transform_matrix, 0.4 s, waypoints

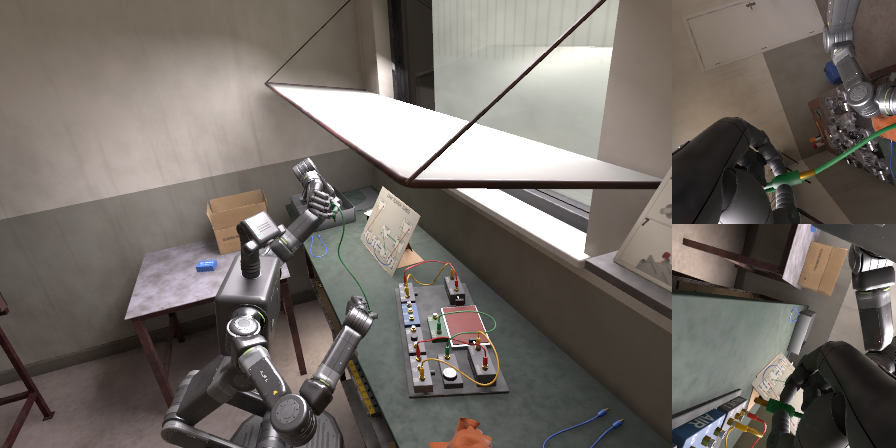R 447 -69 155, 61 65 -46, -75 66 -7, 2, tips 18 34 108, 19 56 108, 6 45 63, -10 42 56, -22 42 51. L 378 -29 506, 80 -45 -41, 49 87 0, 0, tips 17 -35 105, 19 -56 107, 7 -45 62, -10 -42 56, -22 -42 51. Base. Camera 479 -1202 1025, -8 90 -42, 99 3 -13
right matrix: -0.259 -0.751 0.607 0.447 -0.390 0.657 0.645 -0.069 -0.883 -0.070 -0.463 0.155; gripper: 0.002; thumb: 0.018 0.034 0.108; index: 0.019 0.056 0.108; middle: 0.006 0.045 0.063; ring: -0.010 0.042 0.056; little: -0.022 0.042 0.051
left matrix: -0.355 0.489 0.797 0.378 0.200 0.872 -0.446 -0.029 -0.913 0.001 -0.407 0.506; gripper: 0.000; thumb: 0.017 -0.035 0.105; index: 0.019 -0.056 0.107; middle: 0.007 -0.045 0.062; ring: -0.010 -0.042 0.056; little: -0.022 -0.042 0.051
base: 0.000 0.000 0.000

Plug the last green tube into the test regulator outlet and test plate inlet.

right matrix: -0.373 -0.626 0.685 0.467 -0.441 0.769 0.463 -0.091 -0.816 -0.130 -0.563 0.185; gripper: 0.000; thumb: 0.021 0.058 0.092; index: 0.024 0.034 0.092; middle: 0.006 0.044 0.064; ring: -0.011 0.042 0.056; little: -0.021 0.041 0.051
left matrix: -0.360 0.495 0.791 0.432 0.204 0.869 -0.451 -0.016 -0.911 0.000 -0.413 0.446; thumb: 0.020 -0.056 0.093; index: 0.023 -0.037 0.094; middle: 0.007 -0.044 0.063; ring: -0.011 -0.042 0.056
base: 0.000 0.000 -0.001
